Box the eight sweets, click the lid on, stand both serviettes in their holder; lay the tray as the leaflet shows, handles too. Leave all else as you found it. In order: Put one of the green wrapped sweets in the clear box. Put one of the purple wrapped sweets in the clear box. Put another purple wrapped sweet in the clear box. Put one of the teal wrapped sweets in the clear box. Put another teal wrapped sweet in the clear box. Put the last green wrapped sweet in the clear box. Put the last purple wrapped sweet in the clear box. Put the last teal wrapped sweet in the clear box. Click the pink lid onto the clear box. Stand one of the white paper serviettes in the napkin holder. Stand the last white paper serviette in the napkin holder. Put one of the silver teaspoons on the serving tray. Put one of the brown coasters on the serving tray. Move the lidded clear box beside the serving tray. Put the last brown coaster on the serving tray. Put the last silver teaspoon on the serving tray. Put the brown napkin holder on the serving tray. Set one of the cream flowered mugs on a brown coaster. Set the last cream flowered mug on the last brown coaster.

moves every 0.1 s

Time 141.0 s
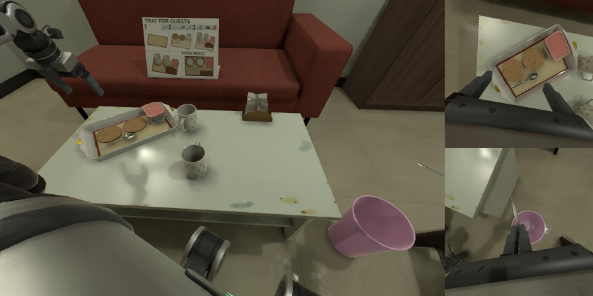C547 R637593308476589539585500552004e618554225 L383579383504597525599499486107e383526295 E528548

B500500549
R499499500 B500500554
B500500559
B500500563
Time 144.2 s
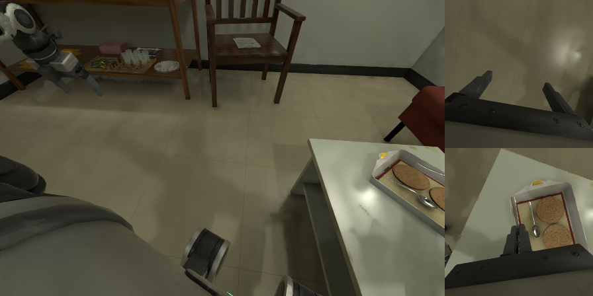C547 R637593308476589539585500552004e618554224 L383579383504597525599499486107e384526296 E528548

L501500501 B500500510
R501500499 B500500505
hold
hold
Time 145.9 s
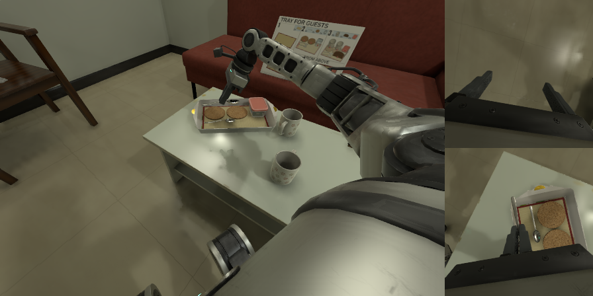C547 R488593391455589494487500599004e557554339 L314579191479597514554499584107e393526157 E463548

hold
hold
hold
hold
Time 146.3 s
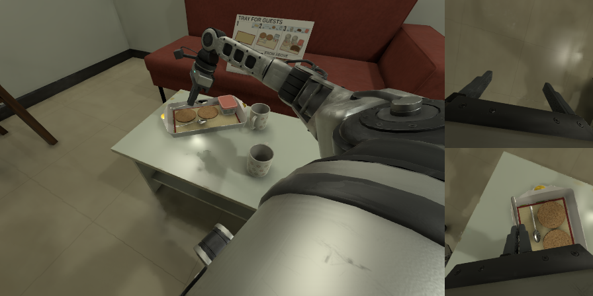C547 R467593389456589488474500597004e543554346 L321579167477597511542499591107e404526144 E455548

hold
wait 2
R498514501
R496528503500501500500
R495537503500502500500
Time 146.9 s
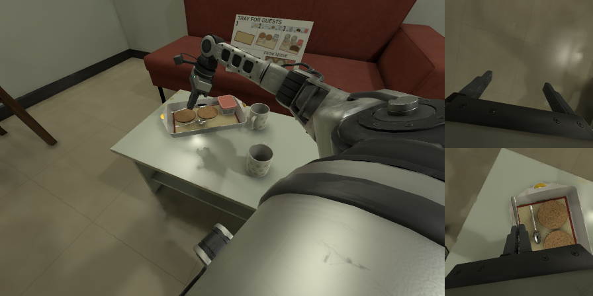C547 R466599389456589488475500597004e542556345 L321579167477597511542499591107e404526144 E455548

R495538503
R497540503500501500500
R498539502
R499533501
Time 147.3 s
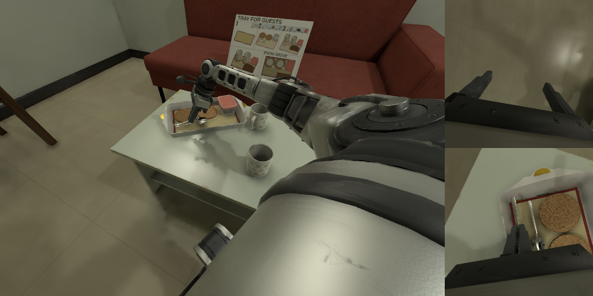C547 R464616390456589489476500597004e537562343 L321579167477597511542499591107e404526144 E455548

R500526500
R500517500
R500510500500501500512
R500504500
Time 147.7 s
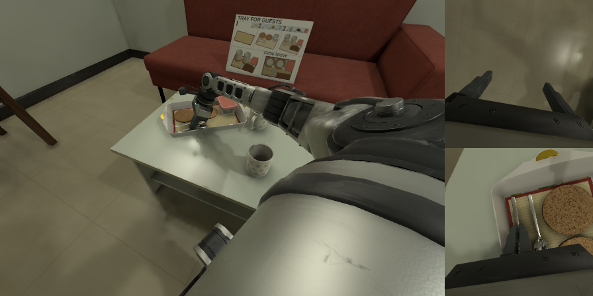C547 R464625390456589489477500597007e535565342 L321579167477597511542499591107e404526144 E455548

hold
hold
R501497500
R507486502
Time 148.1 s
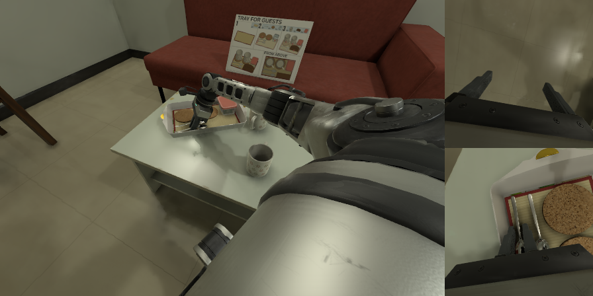C547 R465625390456589489477500597016e535565342 L321579167477597511542499591107e404526144 E455548

R516472504501501500503
R528460505500508500500
R540456506500516499509e550478501
R551462507500528498500
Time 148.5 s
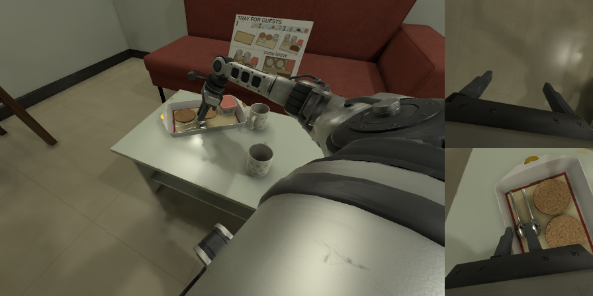C547 R476609393455589496490499599027e551559343 L321579167477597511542499591107e404526144 E455548

R558473506499539498508
R560484504499546498500
R560490503498549498508
R561494502498551498500
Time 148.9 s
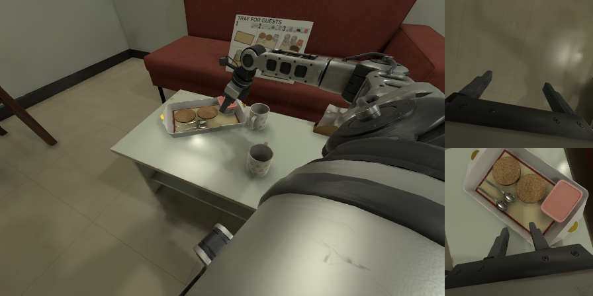C547 R503601395465591522553500585043e577544336 L321579167477597511542499591107e404526144 E455548

R562495501498552498508
R562496500497551499500
R563496499497551500509
R563495499497552500500
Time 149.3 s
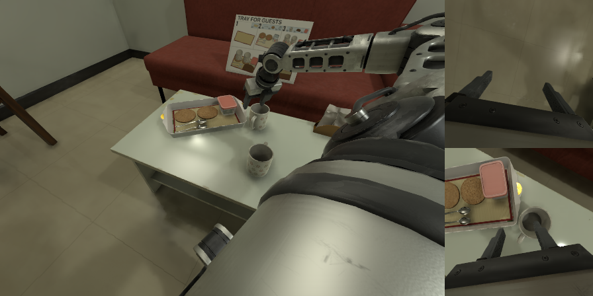C547 R530599395491592537597500523060e587527328 L321579167477597511542499591107e404526144 E455548

R562495498497552500508e508482489
R563496496497551500500
R562496496497551501508
R561496495497552502500
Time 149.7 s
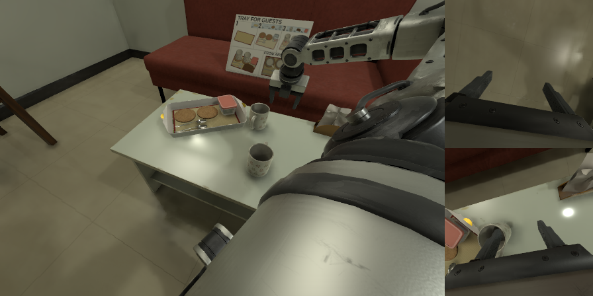C547 R558596394518594529585500447076e589519324 L321579167477597511542499591107e404526144 E455548

R560496494498551502508
R560495494498551502500
R559495494499551502509
R557495494500550502500
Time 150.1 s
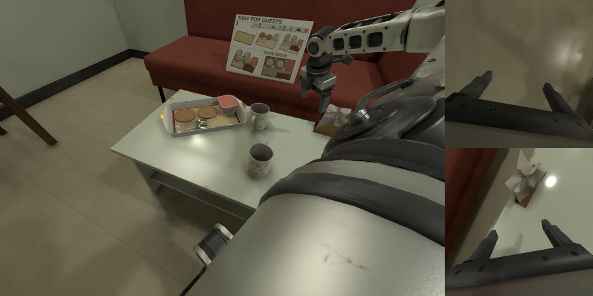C547 R585594391529596507522500402093e590517323 L321579167477597511542499591107e404526144 E455548

R555496495500549503504
R545497496500541502500
R533498497500530501500
R518498498500516500500
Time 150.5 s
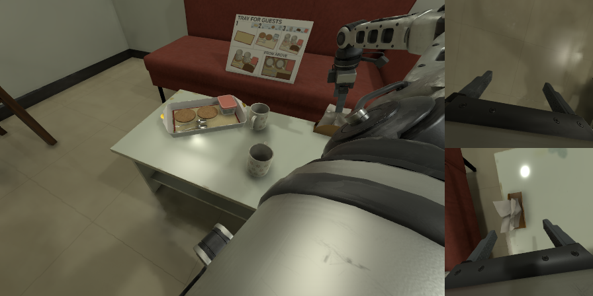C547 R604593389524597489461500408097e589521325 L321579167477597511542499591107e404526144 E455548

hold
R501500501
hold
R500500500
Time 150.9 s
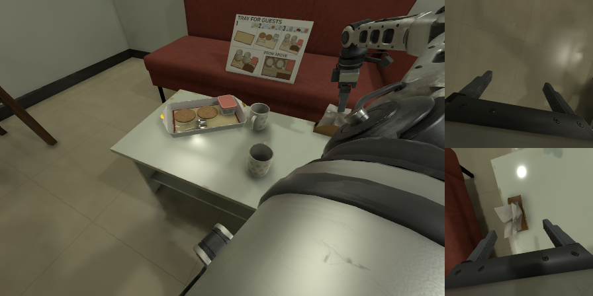C547 R606593389524596488457500410097e589522325 L321579167477597511542499591107e404526144 E455548

hold
R500502500501500500505
R504514499
R507528497500499500503
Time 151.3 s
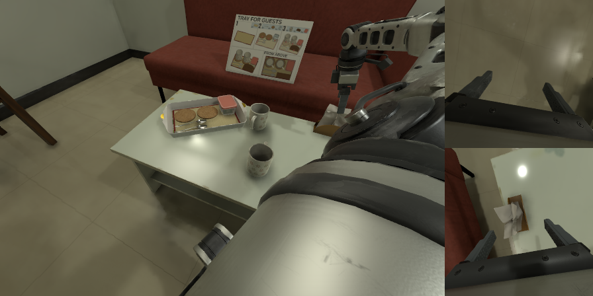C547 R607595389524597489457500410102e589522325 L321579167477597511542499591107e404526144 E455548

R509539496
R510542496
R509536497
R506526497
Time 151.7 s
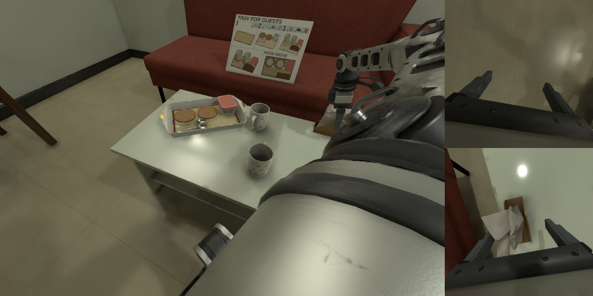C547 R610610387524597489458500409105e587529328 L321579167477597511542499591107e404526144 E455548

R504515498
R503509499500499500460
R501504500500500500460
R500501500500500500460
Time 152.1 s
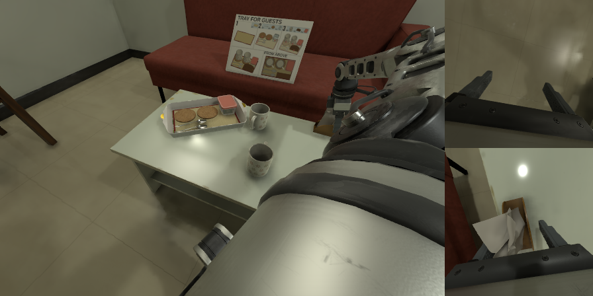C547 R612617386524597489458500409066e586532329 L321579167477597511542499591107e404526144 E455548

R500500500500500500476
hold
hold
R500498500
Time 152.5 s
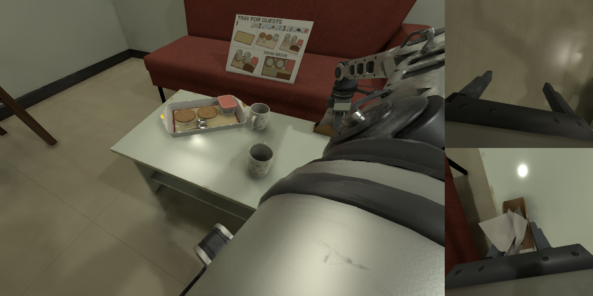C547 R612617386524597489458500409046e586532329 L321579167477597511542499591107e404526144 E455548

R499487500500500500494
R499473500501499500500
R496460501501495500500
R490452502500490501500
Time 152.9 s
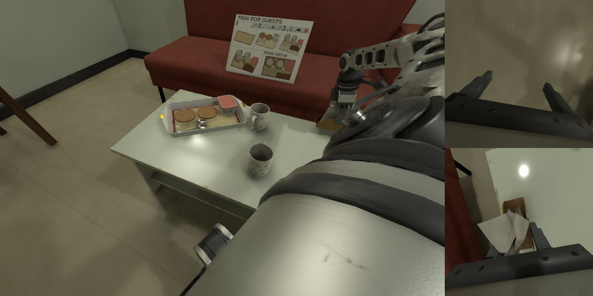C547 R612609386524597490460501408046e588524326 L321579167477597511542499591107e404526144 E455548

R481454504499481500500
R473463505499473500500
R468478507500468500500
R466489507500466500500
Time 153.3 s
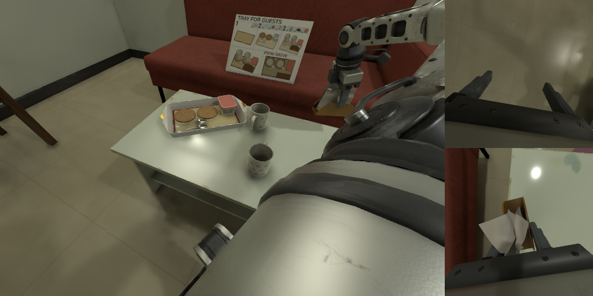C547 R600590389526597500498500400046e591514321 L321579167477597511542499591107e404526144 E455548

R464496507500465500500
R464498507500465501500
R464499507500465501500
R464498507500465500500
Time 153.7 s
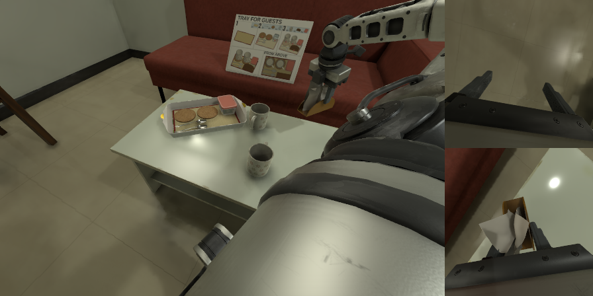C547 R584589392522597513550500414046e591512319 L321579167477597511542499591107e404526144 E455548

R464498506500465500500
R464499507500465500500
R463499506500465500500
R463499506500465500500
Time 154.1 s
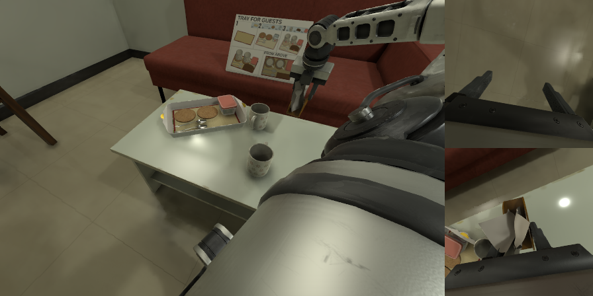C547 R568588395513597523588500452046e591514320 L321579167477597511542499591107e404526144 E455548

R463498506500466500500
R463499505499466501500
R463498504499465500500
R463498505500465500500
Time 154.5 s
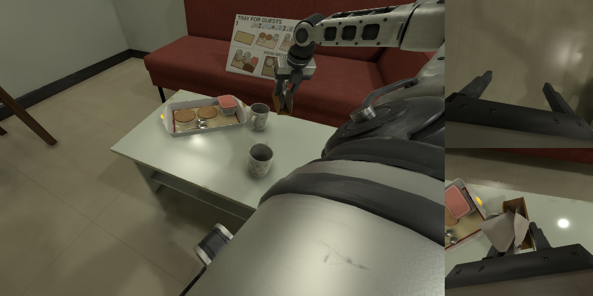C547 R554588397501597525600500496046e590519323 L321579167477597511542499591107e404526144 E455548

R463498505500465500500
R463499504500465500500
R463499503500465500500
R464498503501465501500
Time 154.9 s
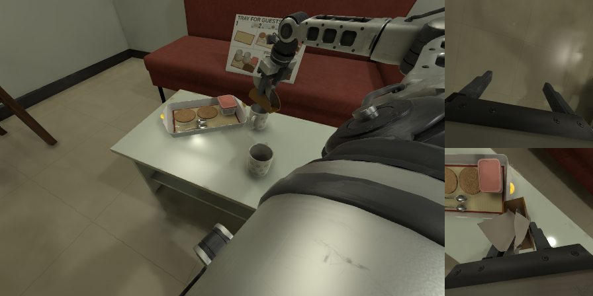C547 R535587399486597521584500554046e586529329 L321579167477597511542499591107e404526144 E455548

R464498503501465500500
R463498503500465500500
R463499503500465500500
R464499503500465500500e466522518
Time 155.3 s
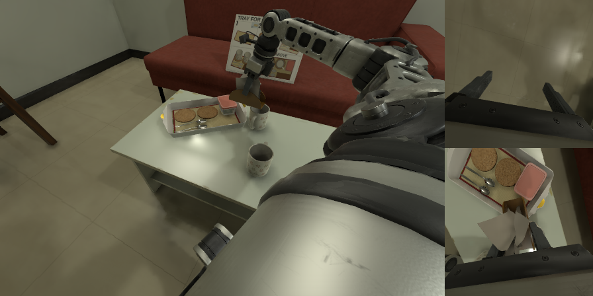C547 R519586400477597511545501589046e575542337 L321579167477597511542499591107e404526144 E455548

R465502503500465500500e463515518
R465506503501465500500
R468520502501467500500
R473532501501472500500
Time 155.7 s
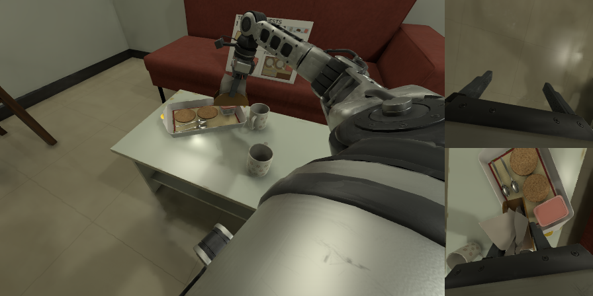C547 R504590401474597498494500600046e558549344 L321579167477597511542499591107e404526144 E455548

R483534501500483500500
R493529501500492500500
R499517501
R500506500
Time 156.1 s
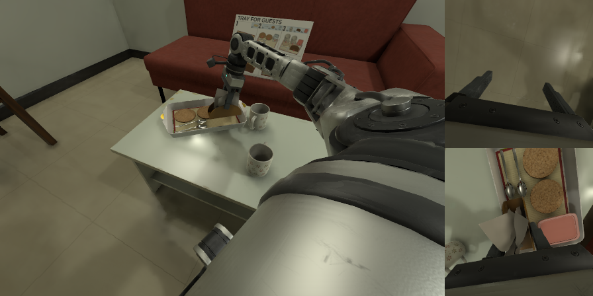C547 R499602401475597493477501597046e552553344 L321579167477597511542499591107e404526144 E455548

hold
R500499500
hold
hold
R500513500
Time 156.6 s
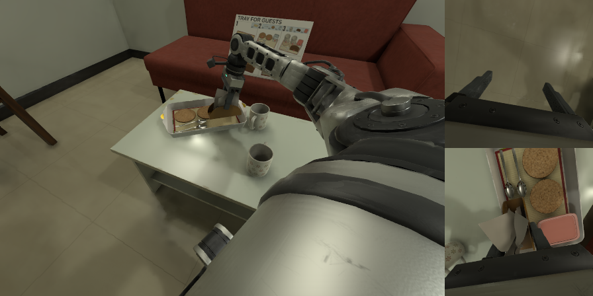C547 R499602401475597494477500597046e552554344 L321579167477597511542499591107e404526144 E455548

R500525500501500500500
R500527500
R501521501
R501515500
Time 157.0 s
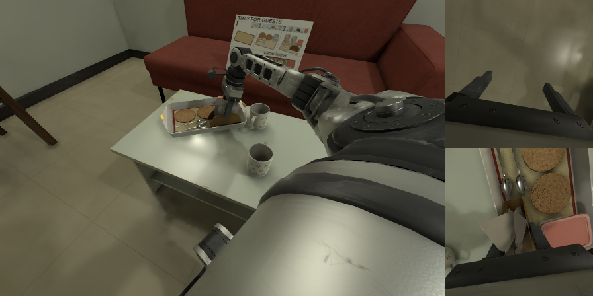C547 R499613401475597494477500597046e551557343 L321579167477597511542499591107e404526144 E455548

R500509500500500500519
R500504500
hold
R500500500
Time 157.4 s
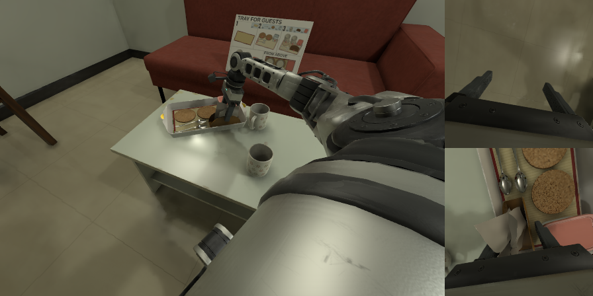C547 R499615401475597494477500597065e551558343 L321579167477597511542499591107e404526144 E455548

R500497500
R504484501
R509467502
R514451502
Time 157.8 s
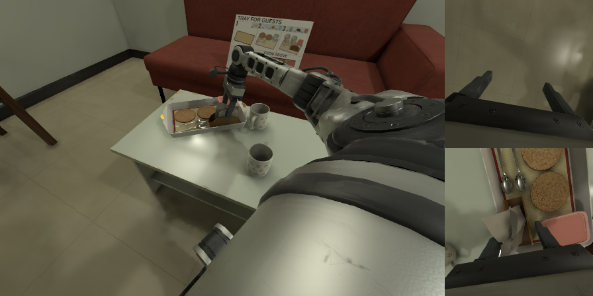C547 R501608402475597495477500597065e553555343 L321579167477597511542499591107e404526144 E455548

R517441498500499501506
R524446484499496503500
R530460467499494504509
R531482453498492505500e561470474
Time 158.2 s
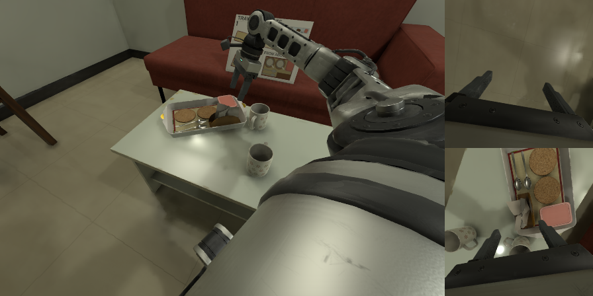C547 R511586395472596493472499596080e567547340 L321579167477597511542499591107e404526144 E455548

R528500445497491506508
R526511440497490506500
R526514437497490506509e534431462
R528516437496490507500
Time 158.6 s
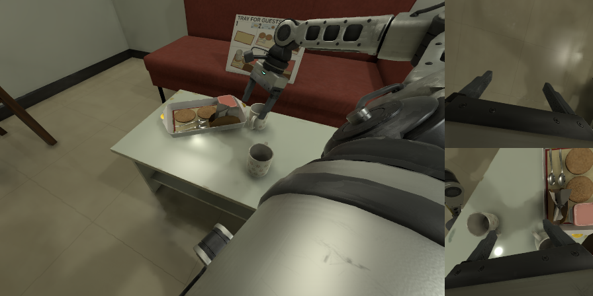C547 R523588369466593486459499591097e589521325 L321579167477597511542499591107e404526144 E455548

R528516439496491507505
R524514448496492506500
R518510460497494504500
R510506478498496502500
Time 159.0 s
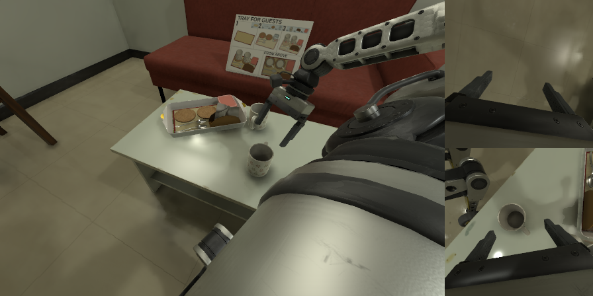C547 R534594347460589477448499586102e595508312 L321579167477597511542499591107e404526144 E455548

R503502493
R501501499
hold
hold
hold
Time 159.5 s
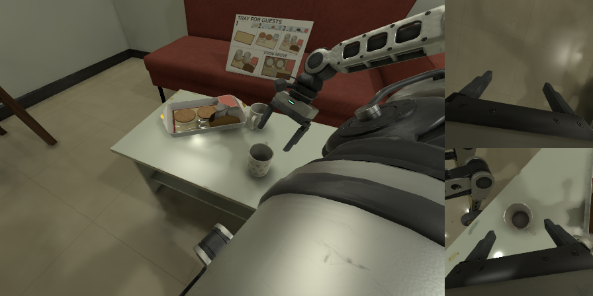C547 R534594345460588475447500585102e595507311 L321579167477597511542499591107e404526144 E455548

R493516496500499500500
R486532491
R484535489499499500500
R486530491
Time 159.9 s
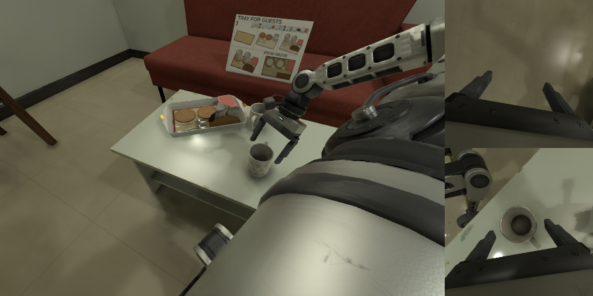C547 R530605342461588474446500584102e593512317 L321579167477597511542499591107e404526144 E455548

R490521494
R495512497501500500465
R498504499
hold
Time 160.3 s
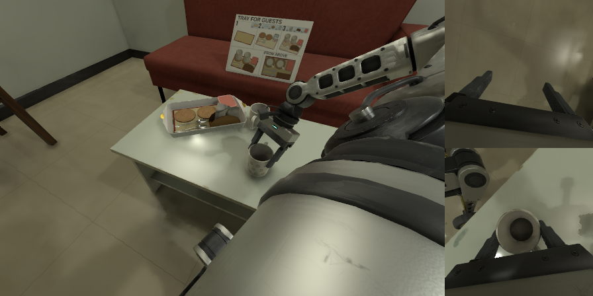C547 R527611340461588475446500584076e592516320 L321579167477597511542499591107e404526144 E455548

R500500500
R500498500
R500487500
R499472501
R497457504500502500500
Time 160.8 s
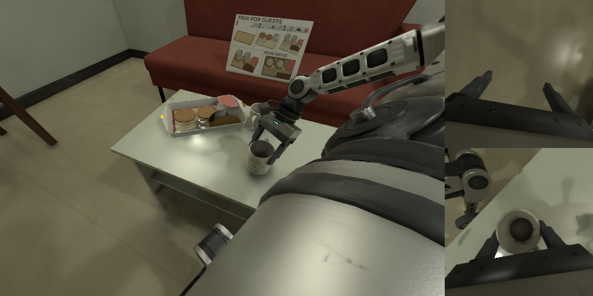C547 R527605340461588475446500584076e593513318 L321579167477597511542499591107e404526144 E455548

R493449507500504500500
R486448513500508500500e502485489
R480453520499512500500e498492498
R472464528500516501500e494502510
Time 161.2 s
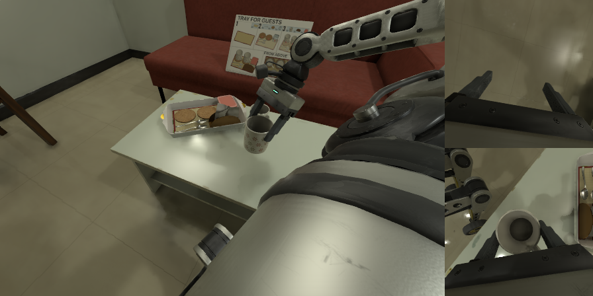C547 R521584346459589479456500590076e594507313 L321579167477597511542499591107e404526144 E455548

R465476534500520501500e490510520
R460487539500523501500e487521528
R459495540500524500500e485535532
R463498536501521500500e484544530
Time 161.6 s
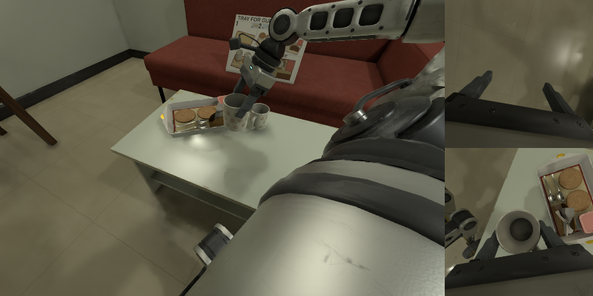C547 R505577362454589494488501599076e588517325 L321579167477597511542499591107e404526144 E455548

R469499532501518501500
R472499531500518501500e476573523
R468499535500521501500e460570523
R461497538501523501500e445555524
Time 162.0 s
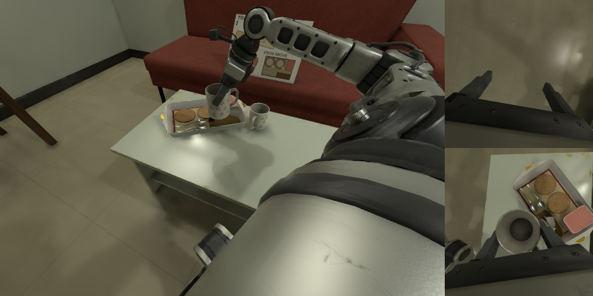C547 R491577376454588507517500599076e576546336 L321579167477597511542499591107e404526144 E455548

R460498540500524500500e442535521
R460497541501524500500
R460497542501524500500
R460499541501524500500
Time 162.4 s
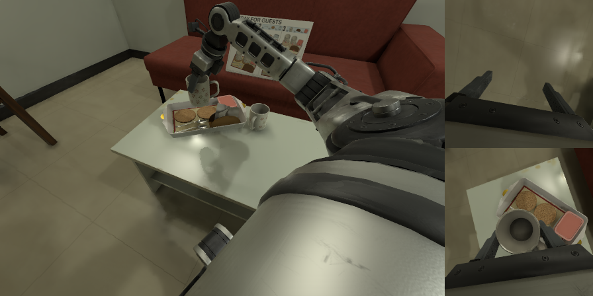C547 R474577394460589523551501586076e550556344 L321579167477597511542499591107e404526144 E455548

R460502540501524500500
R462507540501524500500
R467519535502521500500
R474530528502517500500
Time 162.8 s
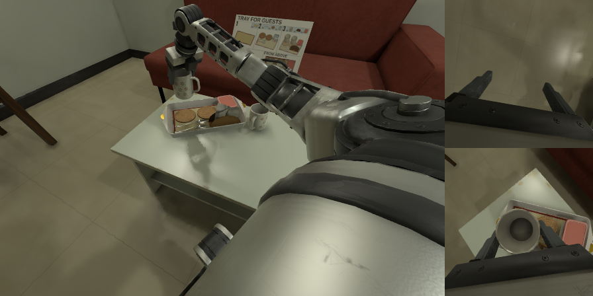C547 R457581411471589535578501563076e525554346 L321579167477597511542499591107e404526144 E455548

R485534518501510500500
R494529509501504500500
R499517504
R500504502501500500500
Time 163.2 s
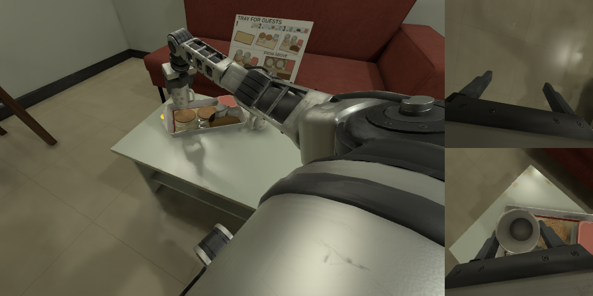C547 R453594416474589539584500555076e517556343 L321579167477597511542499591107e404526143 E455548

hold
hold
hold
R500499500
R500507500
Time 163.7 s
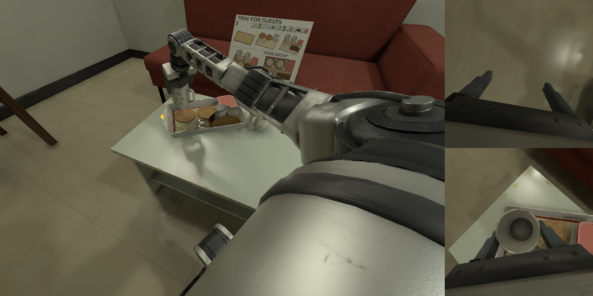C547 R453594416474588539584500555076e517555343 L321579167477597511542499591107e404526144 E455548

R500521500
R500529499
R500528499
R500520500
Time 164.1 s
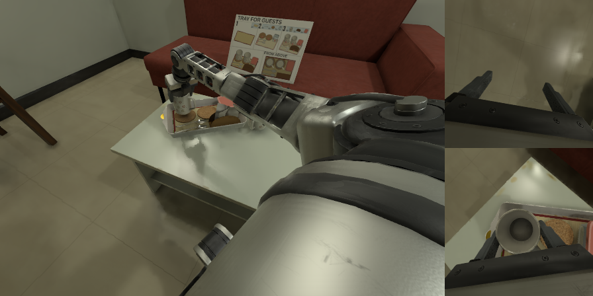C547 R453604416474588539584500555076e516559342 L321579167477597511542499591107e404526144 E455548

R500513500
R500506500500500500514
R500503500
hold
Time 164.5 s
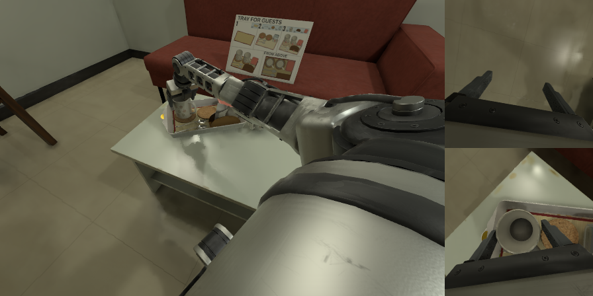C547 R453608416474588539584500555090e516561341 L321579167477597511542499591107e404526144 E455548

hold
R503493496
R507480491
R518468486500505500500
